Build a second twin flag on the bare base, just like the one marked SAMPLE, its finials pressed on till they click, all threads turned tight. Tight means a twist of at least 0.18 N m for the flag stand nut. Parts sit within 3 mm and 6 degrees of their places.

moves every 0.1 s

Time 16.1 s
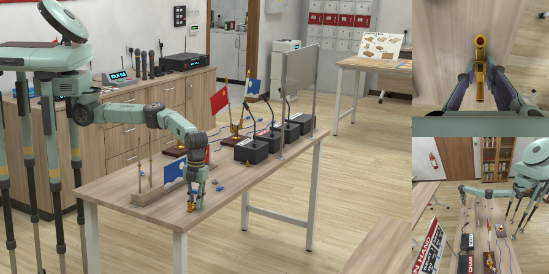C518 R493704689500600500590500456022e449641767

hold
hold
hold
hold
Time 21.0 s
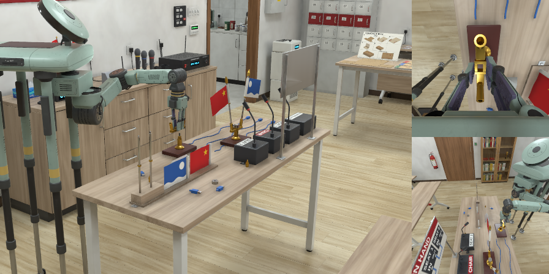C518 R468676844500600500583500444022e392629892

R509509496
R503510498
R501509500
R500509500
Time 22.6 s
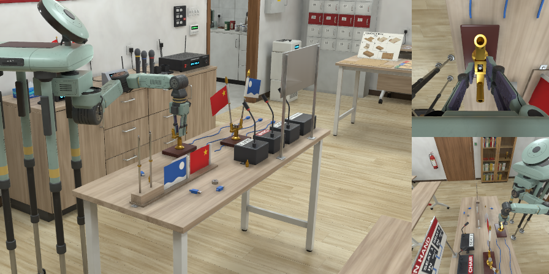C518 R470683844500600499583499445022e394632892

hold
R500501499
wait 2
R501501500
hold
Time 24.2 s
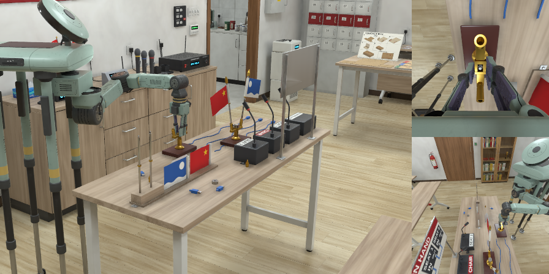C518 R470683844500600499583499445022e394632892

R498501500
R498501499
R499501498
R500501498
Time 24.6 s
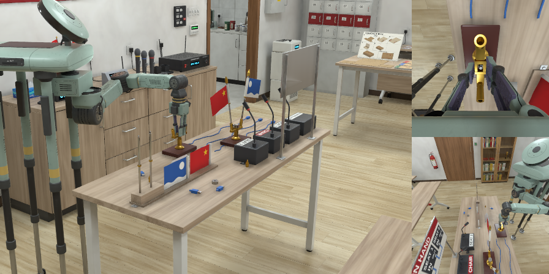C518 R470683844501600500583499445022e393632892

R501501498
hold
R502501499
R501500500
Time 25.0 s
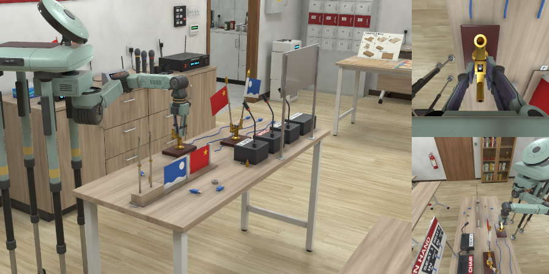C518 R470683844500600500583500445022e394632892

R501499501500500500500
hold
R500501500
R499502499
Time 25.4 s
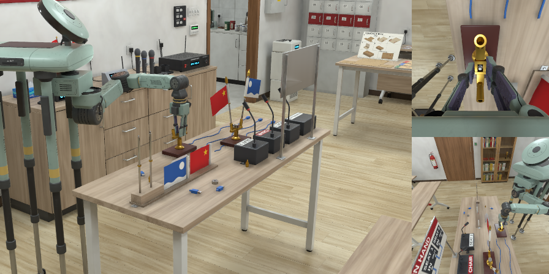C518 R470684844500600500583500445022e394632892

hold
hold
hold
R500503500
R500507500
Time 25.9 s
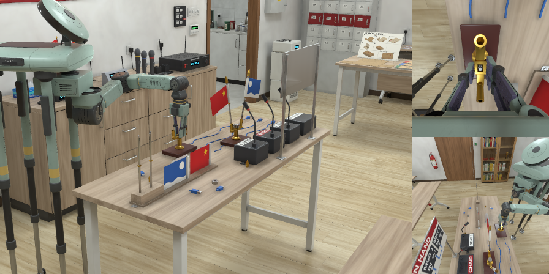C518 R470685844500600500583500445022e394633892

R500508500
R500507500
R500504500
hold
hold
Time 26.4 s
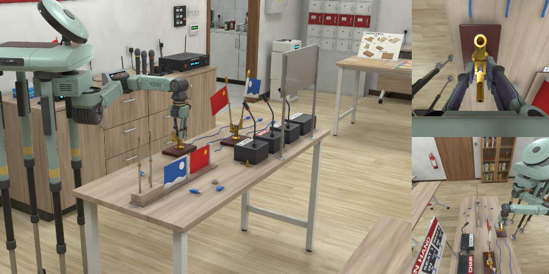C518 R470686844500600500583500445022e394633892

R500504500500500500523
hold
hold
hold
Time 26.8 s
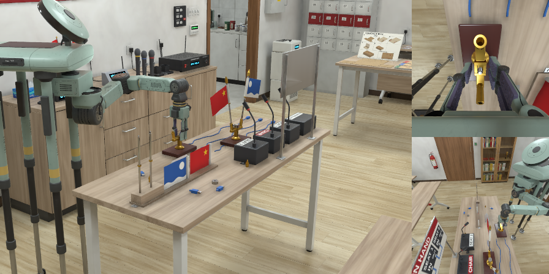C518 R470687844500600500583500445039e394634892

hold
hold
hold
hold
R500494500
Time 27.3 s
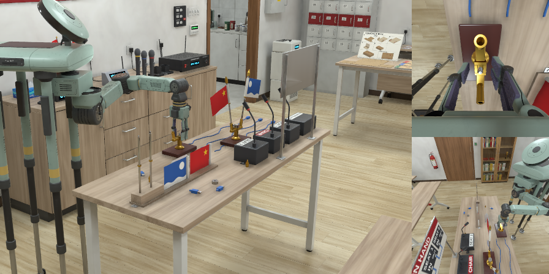C518 R470687844500600500583500445045e394634892

R500486500e501496499
R500477500e502493498
R500473499
R501472496
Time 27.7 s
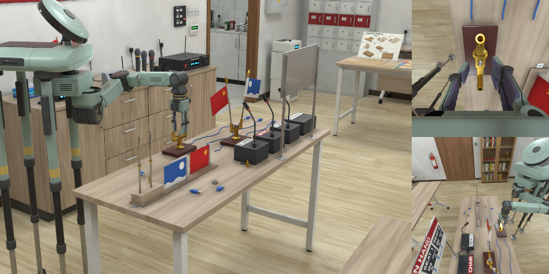C518 R470677844500600500583500445045e394631892

R502474491
R506476477500499500500
R510476463500497500500
R513478452500496500500
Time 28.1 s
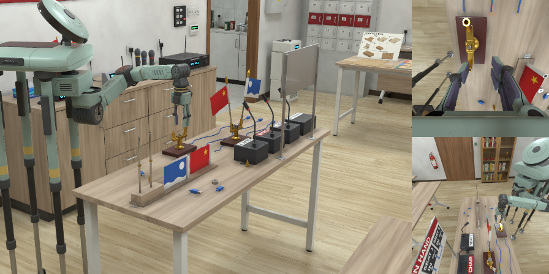C518 R473667832500600500585500447045e401623887

R515481448500494500500
R518484446500493500500
R520487445500493500500
R522491444499494500500
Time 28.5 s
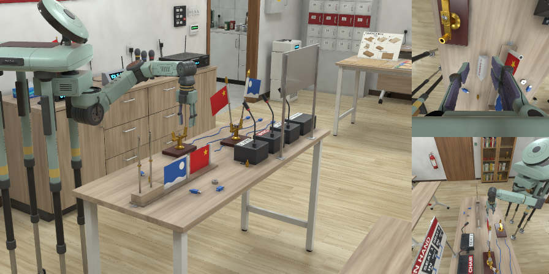C518 R481660808500600500590500456045e417615875

R523495443499494500500e540493461
R526500445500493499500e539497459
R528506447500493499500
R529513448499493499500
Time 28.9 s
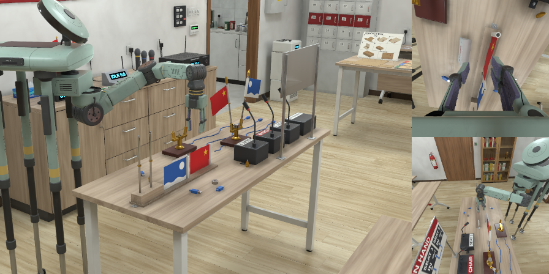C518 R492661785499600500594501465045e434612856

R529519451499494499500
R529526453500494499500
R527531455500493499500
R524534456500493499500
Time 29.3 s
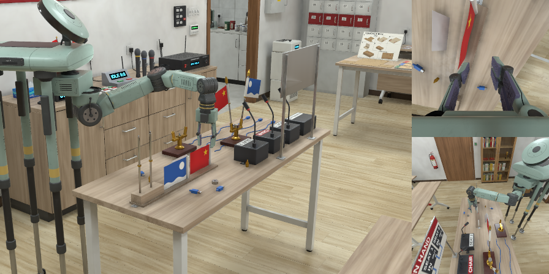C518 R504672765499600500597501474045e447617837

R522536457500494499500
R518534460499496499500
R513529466499497499500
R508521476
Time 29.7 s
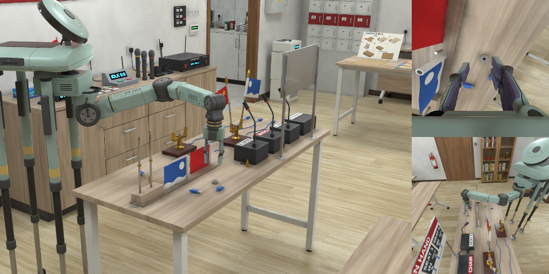C518 R511685748499600500598501480045e454625820

R505513485
R503507494
hold
hold
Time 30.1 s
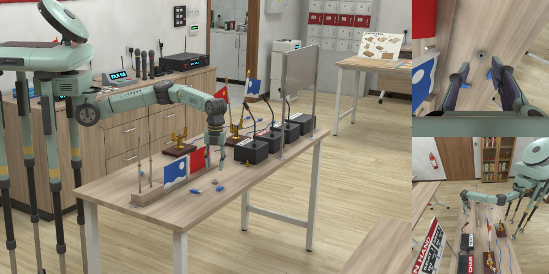C518 R512687746500600500598500480045e455627816

hold
hold
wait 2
R501504501
R501510502
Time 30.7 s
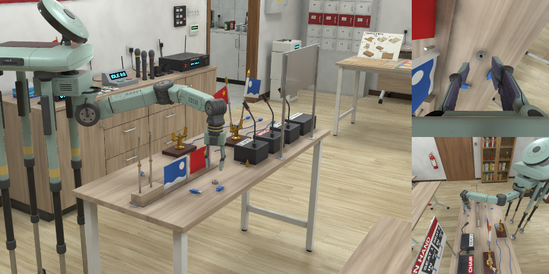C518 R512688746500600500598500480045e455627817

R501518502
R502524502
R501527502
R500526501
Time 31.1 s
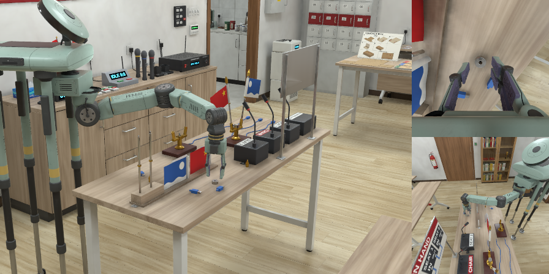C518 R512698747500600500598500480045e456632818

R500520500
R500514500
R500506500
R500502500
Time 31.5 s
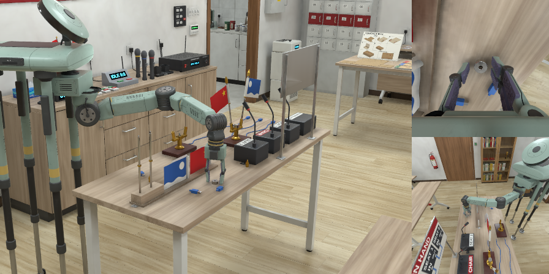C518 R512703747500600500598500480045e457635818

hold
hold
R500500500500500500470
hold
hold
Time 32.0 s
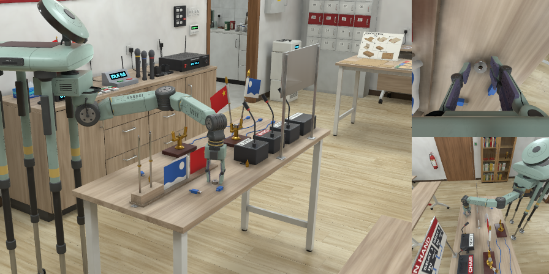C518 R512703747500600500598500480037e457635818

hold
hold
hold
hold
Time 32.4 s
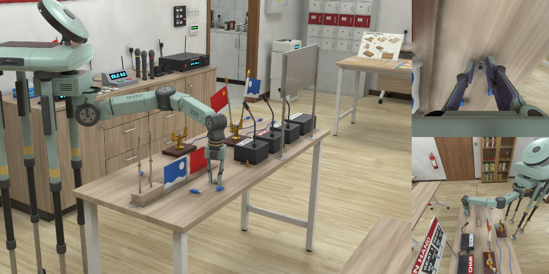C518 R512703747500600500598500480025e457635818

hold
hold
hold
R500493500
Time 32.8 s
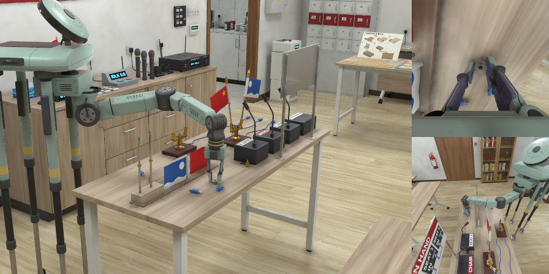C518 R512703747500600500598500480025e457635818

R500486500
R499477502
R497470505501499500500
R494460513501496500500
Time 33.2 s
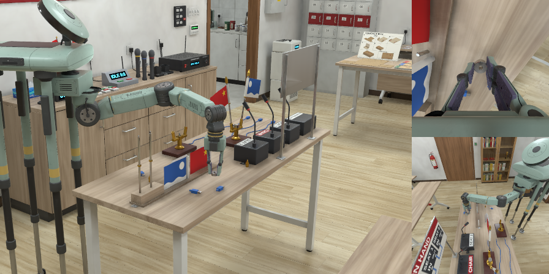C518 R511692748500600500598500481025e456630819

R489455523500494500500
R486456534500492500500
R484460542500490501500e483479539
R482466547500489501500
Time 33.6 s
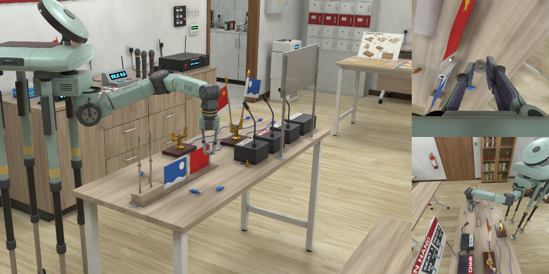C518 R505674764501600500600499494025e450619832

R481473550500489501500
R480479553500489501500
R479484554500489501500e473496545
R477490555500489501500e473506546
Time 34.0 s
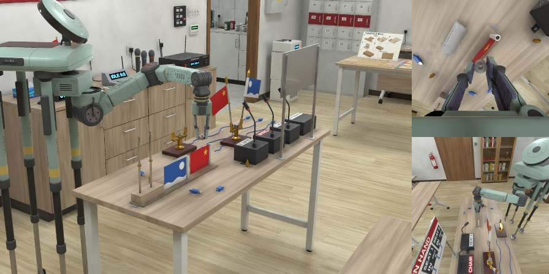C518 R496665786501600500599499511025e438613851

R477494557500489501500e469505545
R477499556500489501500e465501541
R476503555500489501500e462501538
R475507556500488501500e459503537
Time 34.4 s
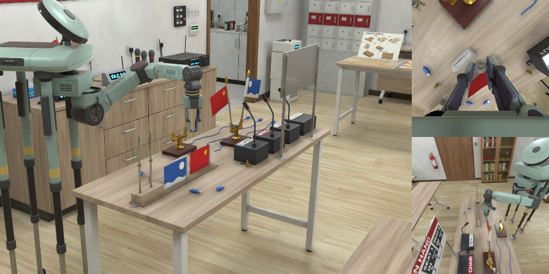C518 R486665810501600500596499527025e423615870

R475509555500489501500e458505534
R475512554501489501500e458507530
R476514552501490501500
R478514546500493501500
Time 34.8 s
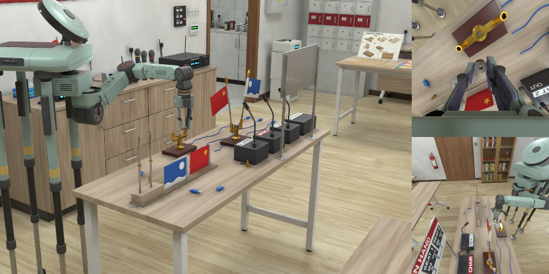C518 R475671833501600500591499541025e404618884

R480513540500495501500
R486510529
R491506518
R496503508
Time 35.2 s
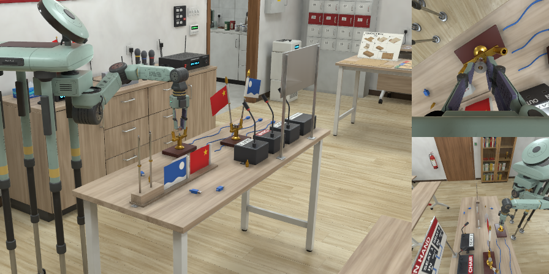C518 R470674844500600500590500544025e393620889

hold
hold
hold
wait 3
R500503500
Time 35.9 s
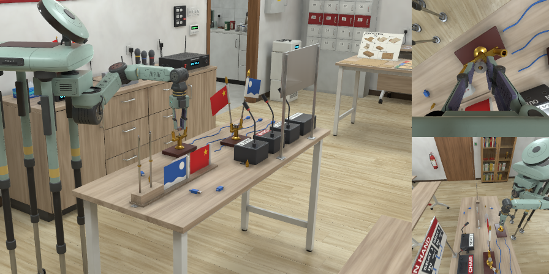C518 R470675844500600500590500544025e392621889

R500507501
R500509501
R500509500
R500508500
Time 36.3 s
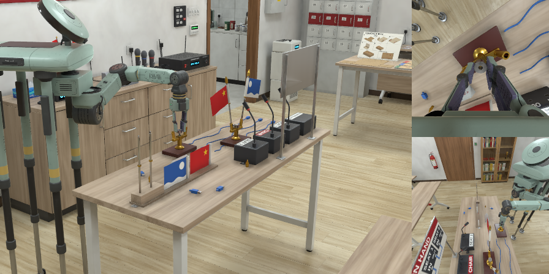C518 R470678844500600500590500544025e392622890

R500508500
R500506500
R500504500
R500502500
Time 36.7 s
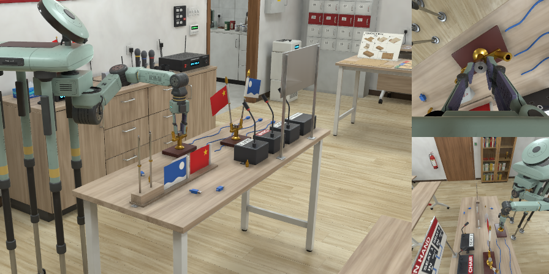C518 R470681844500600500590500544025e392623890

hold
hold
R500500500500524500500
R500500500500549500500e504518504
R500500500500559500500
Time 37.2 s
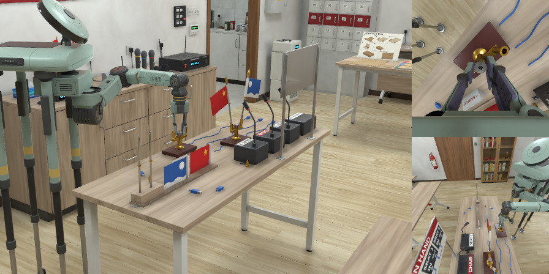C518 R470681844500600500599500511025e393627891

R500500500500561500500
R500500500500560500500
R500500500500559500500
R501500500500559500500e502508501
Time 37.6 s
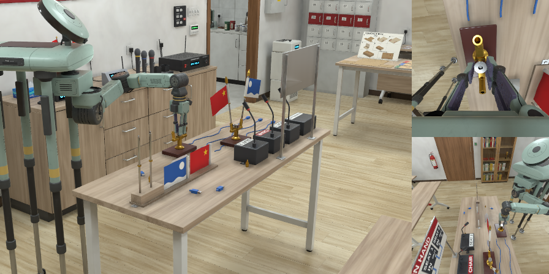C518 R470681844500600500571500429025e394633892

R501500500500561500500e500499500
R501500500500561500500
R501500499500559500500e502504500
R501500499500560500500e500496499
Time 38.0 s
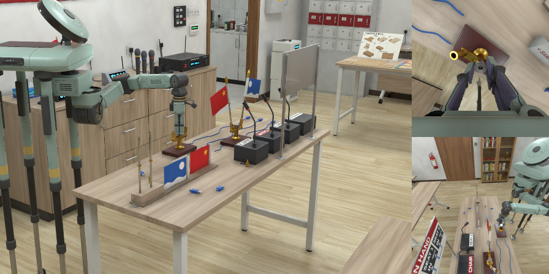C518 R470681844500600500490500401025e395634892

R501500499500561500500
R500500499500561500500e500504501
R500500499500560500500e500496499
R500500499500561500500
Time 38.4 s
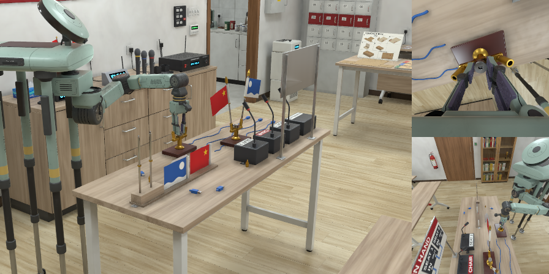C518 R470681844500600500416500445025e395634892

R500500499500561500500e502505500
R500500499500561500500e500496499
R500500499500560500500
R499501499500560500500e500504501
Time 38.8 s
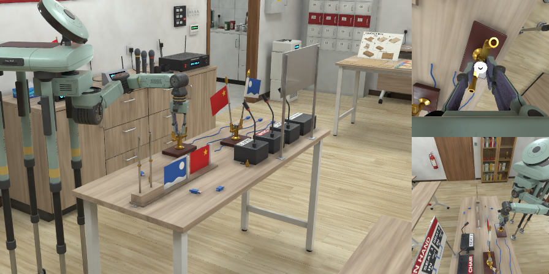C518 R470681844500600500405500531025e395634892

R499500499500561500500e498496500
R499501499500560500500e499494499
R499501499500560500500
R499501499500561500500
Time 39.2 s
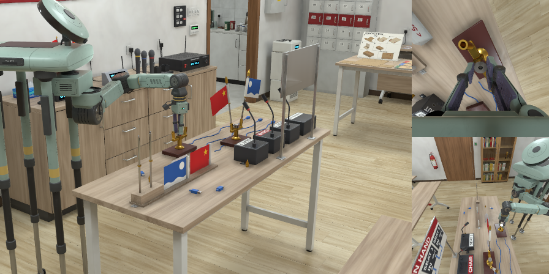C518 R470681844500600500465500594025e395634892

R499501499500557500500
R499500499500536500500
R499500499500513500500
hold
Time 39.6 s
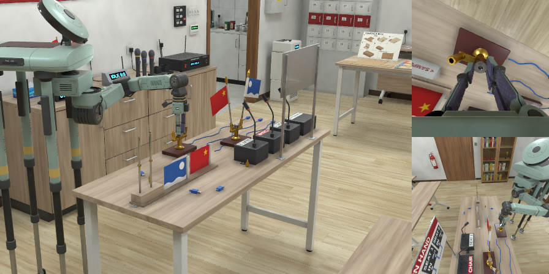C518 R470681844500600500519500598025e395638893

hold
R499501499500500500510
R499501499500500500509
hold
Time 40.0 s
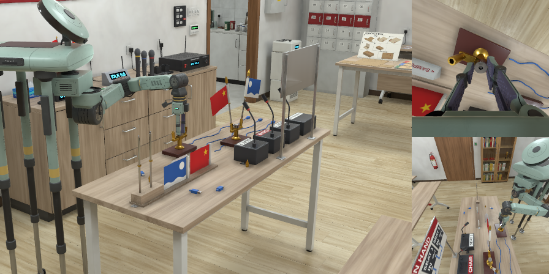C518 R470681844500600500520500598030e395638893

hold
R500499501500495500500
R500499501500475500500
R500499500500454500500
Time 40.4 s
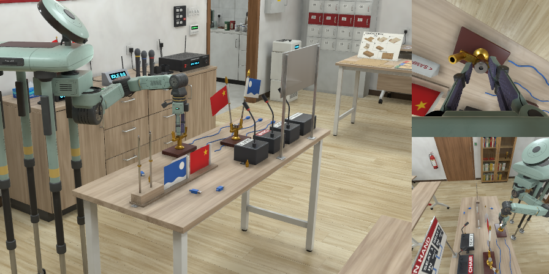C518 R470681844500600500505500600034e395637893

R500500500500444500500
R500500500500443500500
R501499500500442500500
R501499500499442500500
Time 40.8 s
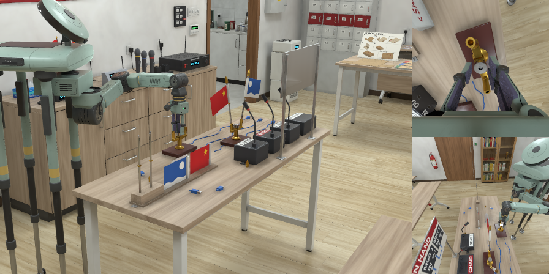C518 R470681844500600501428500569034e394631892

R500500500499442500500
R500499501500441500500
R500499501500442500500
R500500500500443500500
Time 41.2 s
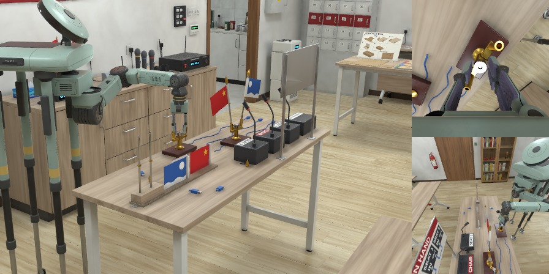C518 R470681844500600500400500491034e393624890

R500500500500442500500
R500500500500443499500e498493498
R500500500500442499500e497497500
R500500500500442500500e500502501
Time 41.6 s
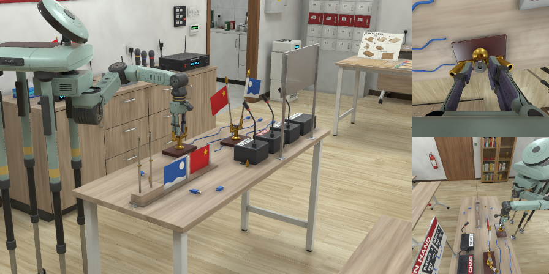C518 R470681844500600500442501418034e391620889

R500500500500441500500e501501500
R500500500500441500500e500499500
R500500500499442500500e499502501
R500500500500442500500
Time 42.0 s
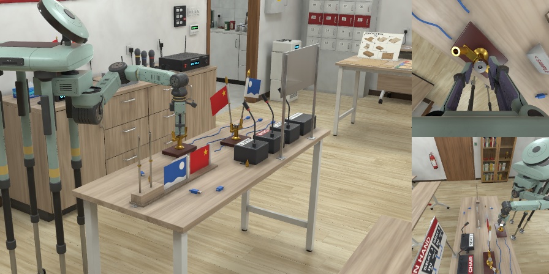C518 R470681844500600500525500403034e392620889

R500500500500442500500e500500500
R500499500500441500500e499501501
R500500500500443500500e500502501
R500500500500443500500e501501500
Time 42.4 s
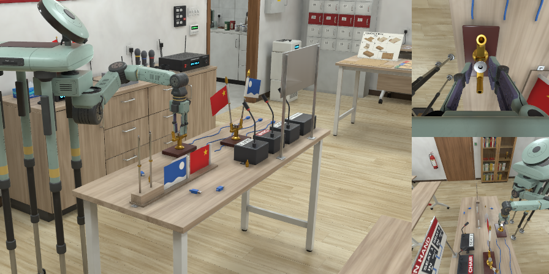C518 R470681844500600500590500456034e391620889

R500500499500442500500e500498499
R500500500500446500500e501504501
R500500500500466500500
R501500500500488500500
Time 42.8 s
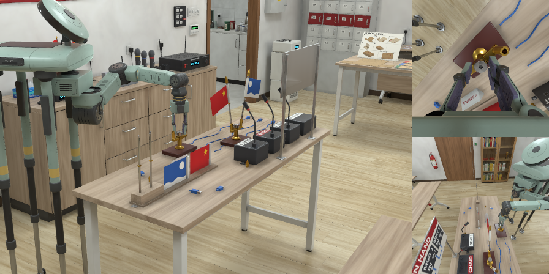C518 R470681844500600500597500526034e392621890

R500500500
R500500500500500500500
R500500500500500500482
R500500500
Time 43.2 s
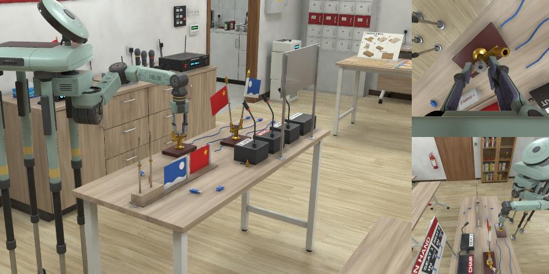C518 R470681844500600500596500528031e392620889

hold
hold
hold
hold
